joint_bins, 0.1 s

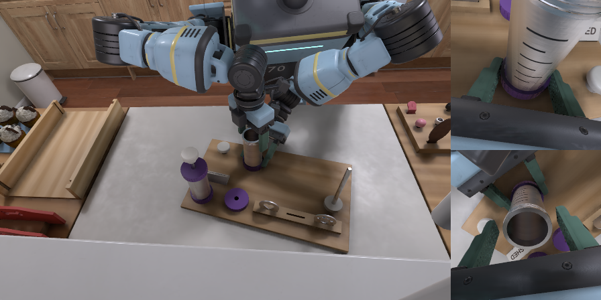R joints 152 39 -107 116 -66 82 128, 434 -150 121, -1 3 -100, 83 56 1, 74. L joints 145 -9 -123 121 25 -66 -54, 431 -146 27, 69 -52 -50, -60 -80 -1, 58. Torso joints 348. Base. Camera 889 -190 628, -64 -5 -77, 4 99 -9

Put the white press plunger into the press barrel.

129 128 130 127 130 130 124 172 128 128 128 128 128 128 128 101 128 128 128 128
